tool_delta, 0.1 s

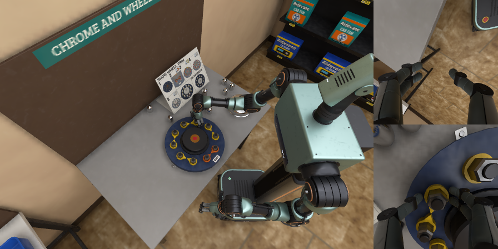R 70 1238 740, 0 100 0, 54 0 -84, 52, tips 0 -35 145, 12 34 147, -12 35 147. L 114 1130 143, -35 94 0, 90 33 -27, 52, tips 0 35 146, 12 -34 146, -12 -34 146. Base. Camera 1292, 0 87 50, 100 0 0

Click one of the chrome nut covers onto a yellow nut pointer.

R500500488500500500501t500500500i500500500m500500500 L500500500500500500501t500499500i500500500m500500500 B500500500
